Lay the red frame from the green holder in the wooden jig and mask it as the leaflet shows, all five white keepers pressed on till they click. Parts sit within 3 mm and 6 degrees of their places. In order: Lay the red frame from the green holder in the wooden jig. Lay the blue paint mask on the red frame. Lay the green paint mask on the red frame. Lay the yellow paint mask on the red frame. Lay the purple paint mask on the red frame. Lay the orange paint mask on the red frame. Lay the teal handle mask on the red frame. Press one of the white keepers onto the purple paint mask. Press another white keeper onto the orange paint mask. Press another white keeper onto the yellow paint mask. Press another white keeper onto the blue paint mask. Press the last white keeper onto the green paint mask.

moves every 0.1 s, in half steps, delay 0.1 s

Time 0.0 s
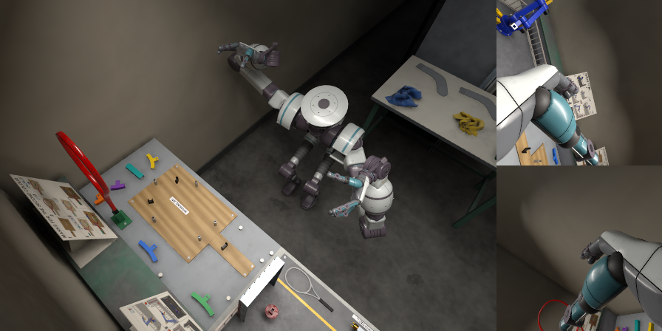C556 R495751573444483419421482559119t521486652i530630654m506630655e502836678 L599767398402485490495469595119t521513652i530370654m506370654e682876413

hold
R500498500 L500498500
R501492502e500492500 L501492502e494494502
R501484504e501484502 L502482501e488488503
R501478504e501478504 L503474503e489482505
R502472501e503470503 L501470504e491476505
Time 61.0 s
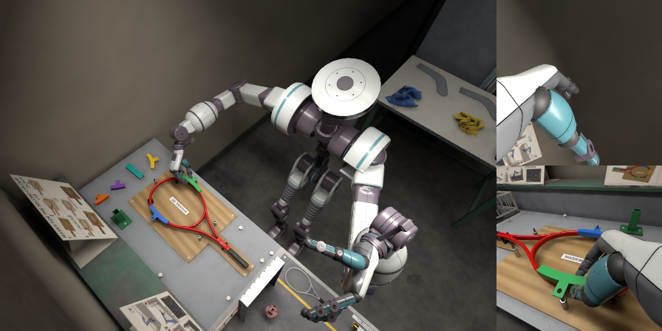C556 R438880477546583468443500418006t522540653i524576655m509556578e506828598 L548676294401485496501469595119t521514652i530370654m506370654e619790326

R500520500497502497500
R501518498
R502518499
R501518502
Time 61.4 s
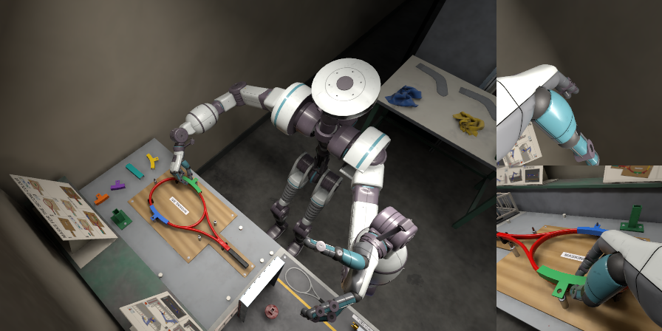C556 R438883477547581466442499418006t522540653i524576655m509556579e507831596 L548676294401485496501469595119t521514652i530370654m506370654e619790326

R501520502
R500520500
R500520500
R500518500
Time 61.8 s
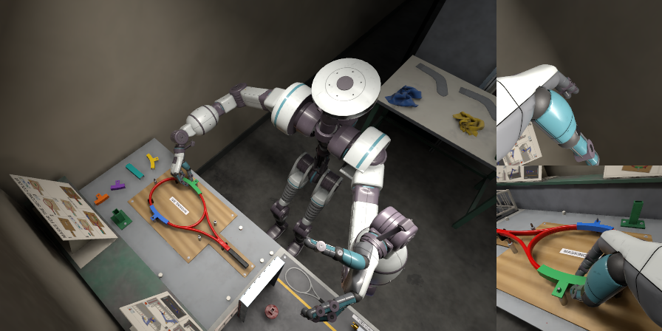C556 R438888477547581466442500419006t523540653i524576655m509556579e508833595 L548676294401485496501469595119t521514652i530370654m506370654e619790326

R500510500
hold
R500502500t500507498i500493498
Rt500505499i500495499
Rt500504499i500496499
R500500500t500501500i500499500
R500498500t500499500i501500500
Ri500501500
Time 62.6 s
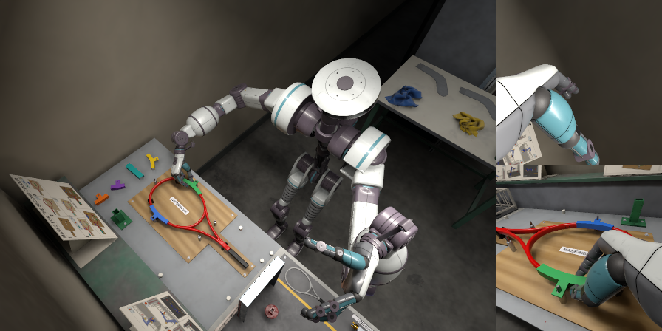C556 R438890477547581466442499419006t523540653i524576655m509556579e508834595 L548676294401485496501469595119t521514652i530370654m506370654e619790326

R498498501t500499500
R498498501498500501500t500499500i500501500
R498494501t501497500i500503500
R497472503t500493500i499507500m500499503
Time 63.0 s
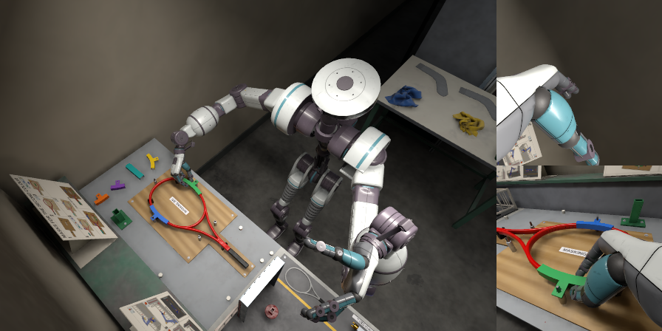C556 R438889477547581466442499419008t523538653i524578655m509556579e508834595 L548676294401485496501469595119t521514652i530370654m506370654e619790326

R490448507503502503500t499492500i498509500m500498505
R467436524510504512500m500497506
R442440544514506519500m500500508
R425452557517510524500
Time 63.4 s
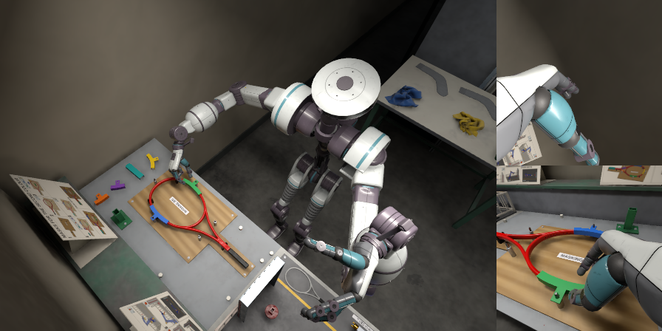C556 R435880480543584467441499419019t522530653i522586655m509553584e507829598 L548676294401485496501469595119t521514652i530370654m506370654e619790326

R416468562522510527500m500502504
R413480565525510530500m500500503
R410488564527512529500m500500503e481452514
R412496563528512531500
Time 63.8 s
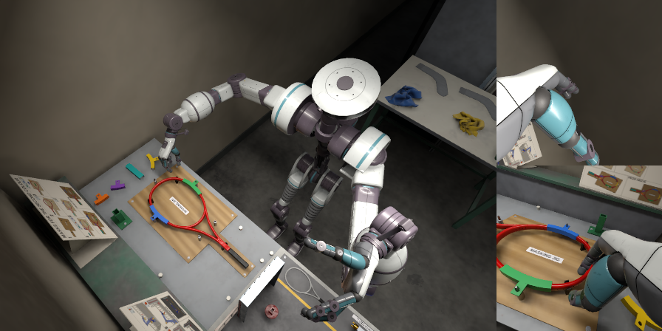C556 R417873494524595479435499424021t522529653i522588655m509554591e503819602 L548676294401485496501469595119t521514652i530370654m506370654e619790326

R412502563530512533500
R412510563532512532500
R412518563535512534500
R416530560537514535500
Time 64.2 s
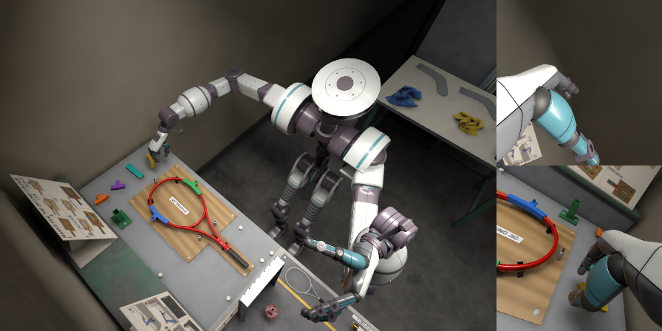C556 R397873508501600499429500430021t522529653i522588655m509554593e499811603 L548676294401485496501469595119t521514652i530370654m506370654e619790326

R422538554537514535500
R438542543534512532500
R456540528528510525500e480504481
R479526514517506516500
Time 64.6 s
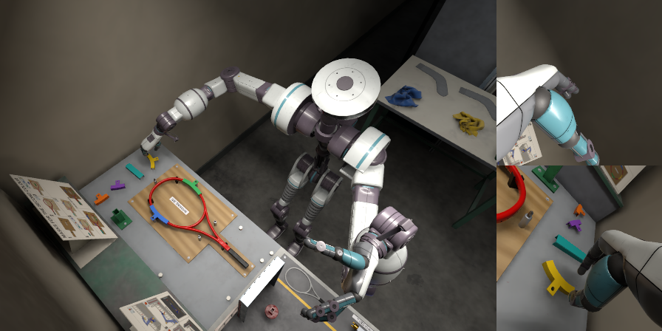C556 R379880521480595525422500437021t522529653i522588655m509554593e494809600 L548676294401485496501469595119t521514652i530370654m506370654e619790326

R495508504
hold
hold
R497520497
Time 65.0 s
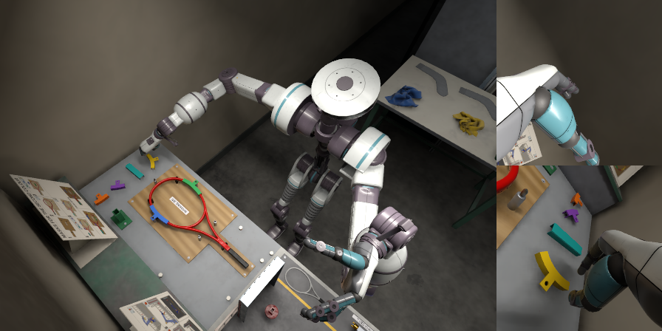C556 R377883523475591533420500439021t522529653i522588655m509554593e492809599 L548676294401485496501469595119t521514652i530370654m506370654e619790326

R494538493
R494550493501500498500
R494550493
R496540495
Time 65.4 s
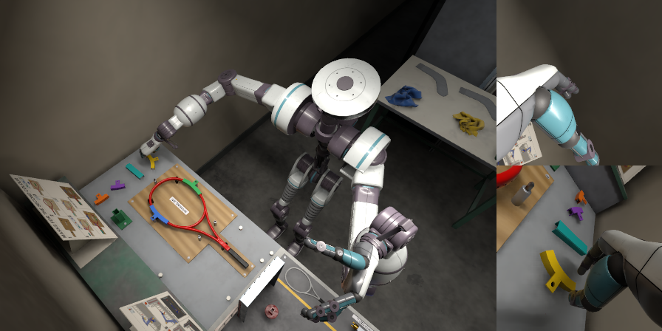C556 R376889523475591533420500440021t522529653i522588655m509554593e491812596 L548676294401485496501469595119t521514652i530370654m506370654e619790326

R501530498
R502520499
R502516499
hold
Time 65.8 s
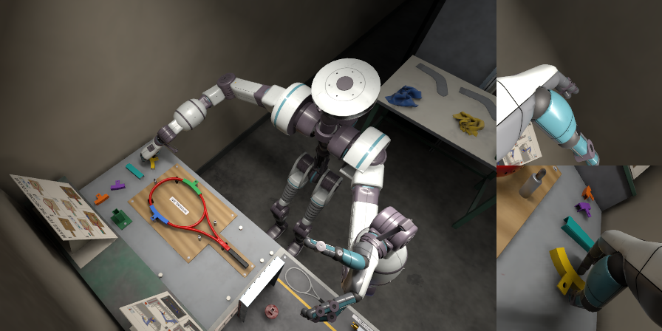C556 R375897522476591533420501440021t522529653i522588655m509554593e491816594 L548676294401485496501469595119t521514652i530370654m506370654e619790326

hold
Ri500500499
hold
Rt500502500i501496500
Rt500505500i501493500
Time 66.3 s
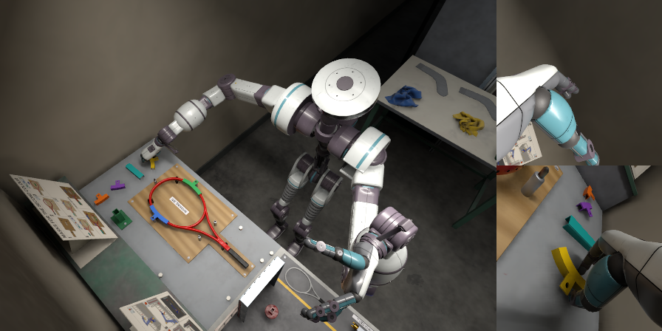C556 R375898522476591533420501439021t522529653i522587654m509554593e491816594 L548676294401485496501469595119t521514652i530370654m506370654e619790326

Rt499508500i501490500
Rt499510500i501489500
Rt500501500i500499500
Rt501504499i501495499m500500499
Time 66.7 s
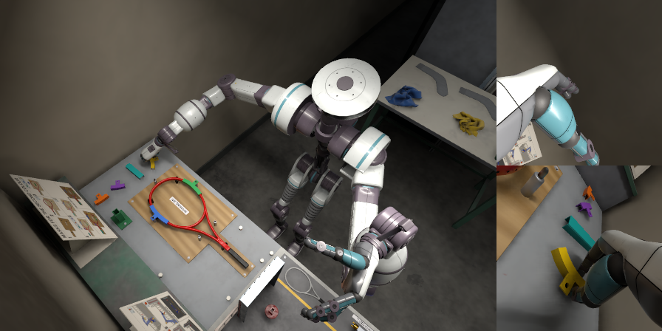C556 R375898522475591533420501439007t521538653i523577655m509554593e491816594 L548676294401485496501469595119t521514652i530370654m506370654e619790326

Rt501509497i501490497m500500496
Rt501515496i502485496
R500496500500498500500t501511497i502489497m500500496
R501470498500496500500t501506499i501494499m500500496
R504440491500490500500t501504499i501496499m500500496
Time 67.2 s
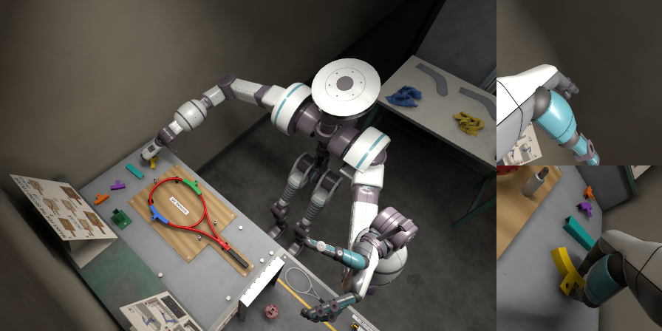C556 R375898522475591533420501439005t521540652i524575654m509554589e491816594 L548676294401485496501469595119t521514652i530370654m506370654e619790326

R512426471500472500500t501505499i501495498m500500496
R521430452500454500500m500500496
R524444441500444500500t501507498i501493498m500500496
R526460438499442498500t501509498i501492498m500500496
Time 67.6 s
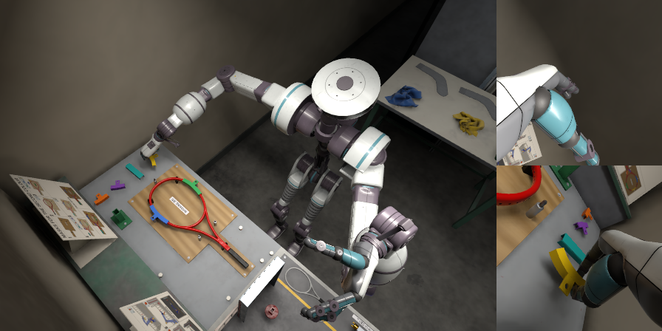C556 R378884516468591527435500424006t521539653i524575654m509555583e489803598 L548676294401485496501469595119t521514652i530370654m506370654e619790326

R522474441499444498500t501510498i501491498m500501497
R519480444499446498500t501512497i501488497
R518486449499446498500t502512497i502487496m500501499
R519490451499448498500t502513497i502486496
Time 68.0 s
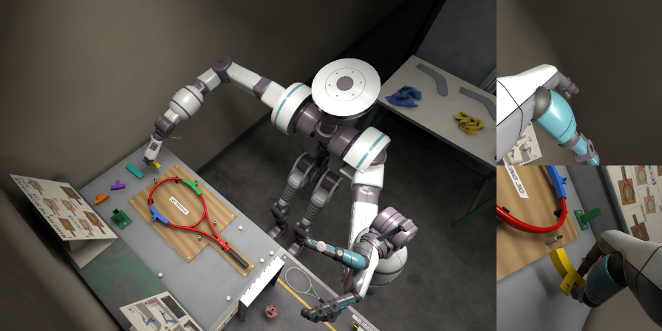C556 R382878504460591515466501406005t521540653i524575655m509555579e483788598 L548676294401485496501469595119t521514652i530370654m506370654e619790326

R518492453499452498500
R515494460499458498500
R512496463499462498500
R511498472499464498500e458434456
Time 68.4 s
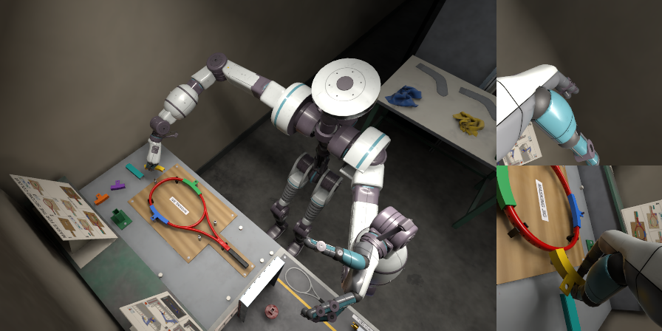C556 R386875492458591500503501400005t521540653i524575655m509556579e477782593 L548676294401485496501469595119t521514652i530370654m506370654e619790326

R506494477499470498500
R506498484499476498500
R506500484499478498500t502510497i501490497
R508502483499478498500t502506498i501494498
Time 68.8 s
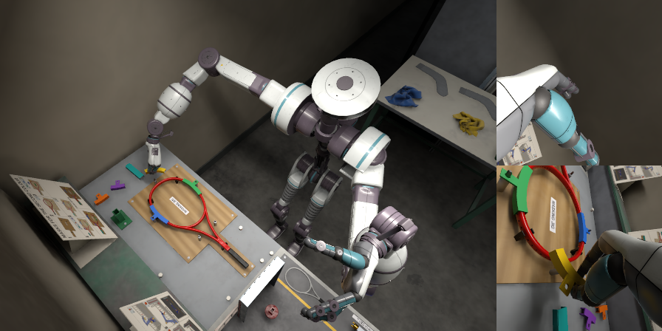C556 R388875486460591489529501404005t521540653i524575655m509556579e468767583 L548676294401485496501469595119t521514652i530370654m506370654e619790326

R505498480500476500500t502505499
R506502477500468500500
R510504470500460500500i501494499m500500501
R510508464502452499500t501508498i501493498
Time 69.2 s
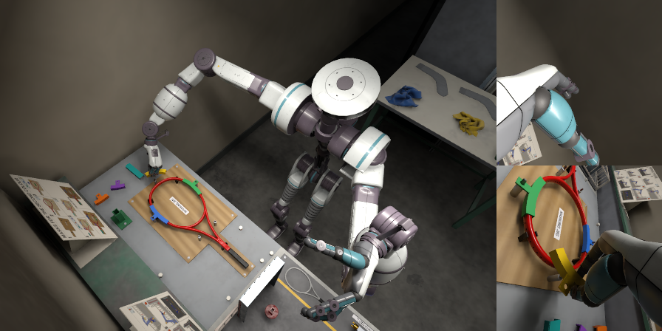C556 R390875481463591481547500412006t522539653i524575655m509556579e463763576 L548676294401485496501469595119t521514652i530370654m506370654e619790326

R510510462502446499500t501510498i501492498
R508514464500446500500t501511497i501490497m500500499
R507518473500450500500t501512497i501489497
R505514482502464499500t502513496i502487496e477516444
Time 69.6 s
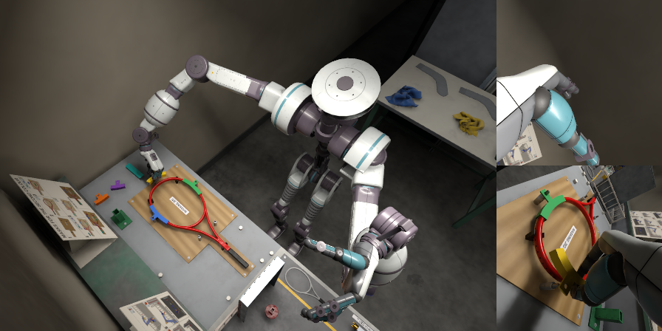C556 R392877472473591468577501436006t522540653i524575655m509556579e455761560 L548676294401485496501469595119t521514652i530370654m506370654e619790326

R502506491502484499500e490510474
Rt502512496i502488496
R501498502500500500500t502510497i502489497
R501500502t501506498i501494498
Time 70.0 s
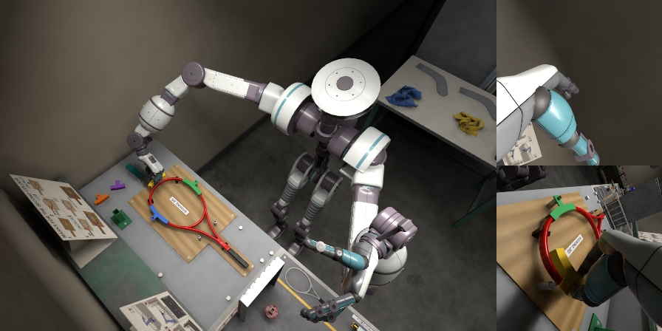C556 R393879470478591464586501449005t522540653i524575655m509556579e452763553 L548676294401485496501469595119t521514652i530370654m506370654e619790326

Rt501506499
Rt501506499m500500501
hold
R498498501
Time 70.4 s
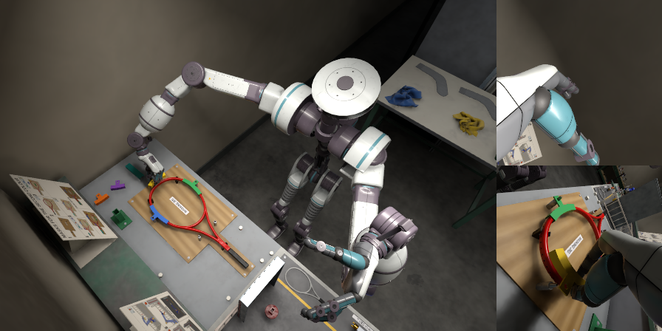C556 R393879470479591464586500449006t522539653i524575655m509556579e452763553 L548676294401485496501469595119t521514652i530370654m506370654e619790326

hold
hold
hold
hold
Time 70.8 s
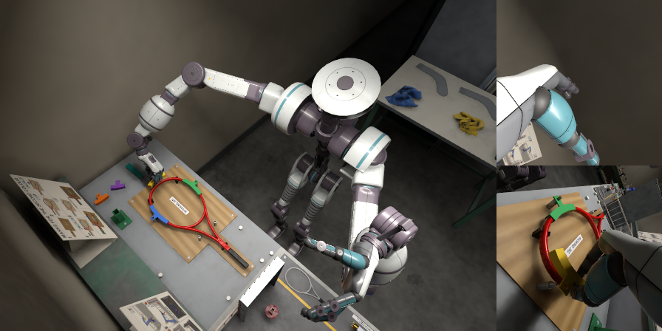C556 R393879470479591464586500449006t522539653i524575655m509556579e452763553 L548676294401485496501469595119t521514652i530370654m506370654e619790326

R503508497505502494500
R507516494507504490500e491510476
R504512493506502492500e495510485
R501506498
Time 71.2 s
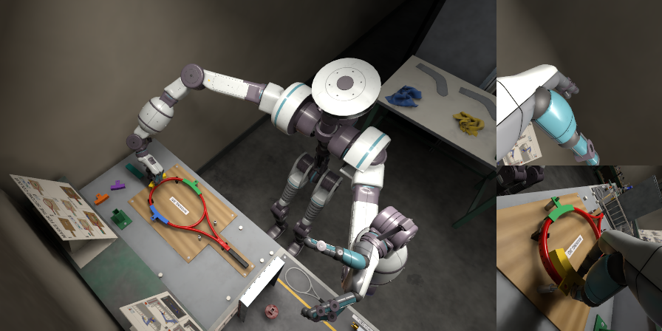C556 R394881469483593468585498448006t522539653i524575655m509556579e451764550 L548676294401485496501469595119t521514652i530370654m506370654e619790326

hold
hold
hold
hold
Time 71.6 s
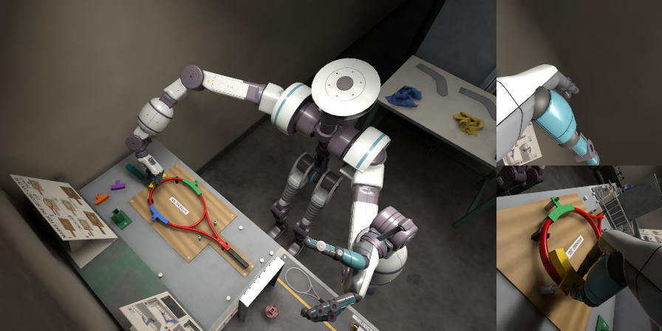C556 R394881469483593468585498448006t522539653i524575655m509556579e451765549 L548676294401485496501469595119t521514652i530370654m506370654e619790326

hold
hold
R500498500
R500496500
